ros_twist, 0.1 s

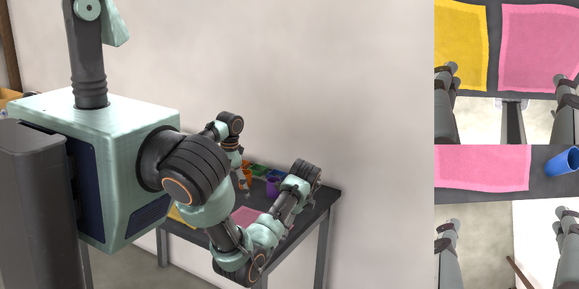R 623 -167 113, 39 27 -88, 91 -1 41, 126, tips 0 -75 146, 12 74 147, -12 74 147. L 638 92 129, 0 0 -100, 0 -100 0, 126, tips 0 75 145, 12 -74 147, -12 -74 147. Base. Camera -453 -688 844, 74 56 -38, 60 -80 -1

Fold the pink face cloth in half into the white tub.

right_twist: {linear: {x: 0.003, y: 0.005, z: -0.054}, angular: {x: 0.00, y: 0.00, z: 0.00}}
right_gripper: {position: 0.126}
right_thumb: {thumb_x: 0.000, thumb_y: 0.000, thumb_z: 0.000}
right_index: {index_x: 0.000, index_y: 0.000, index_z: 0.000}
right_middle: {middle_x: 0.000, middle_y: 0.000, middle_z: 0.000}
left_twist: {linear: {x: 0.001, y: 0.002, z: -0.004}, angular: {x: 0.00, y: 0.00, z: 0.00}}
left_gripper: {position: 0.126}
left_thumb: {thumb_x: 0.000, thumb_y: 0.000, thumb_z: 0.000}
left_index: {index_x: 0.000, index_y: 0.000, index_z: 0.000}
left_middle: {middle_x: 0.000, middle_y: 0.000, middle_z: 0.000}
cmd_vel: {linear: {x: 0.000, y: 0.000}, angular: {z: 0.00}}
